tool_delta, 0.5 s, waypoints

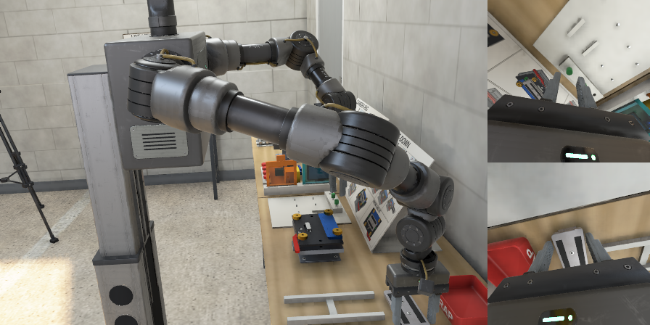R 319 620 764, 0 100 0, -100 0 -3, 62. L 275 565 1335, 0 100 0, -58 0 81, 31. Base. Camera 637, -2 32 95, 100 6 0

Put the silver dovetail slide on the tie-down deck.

R500500502499500501460 L501499500500500500501 B500500500
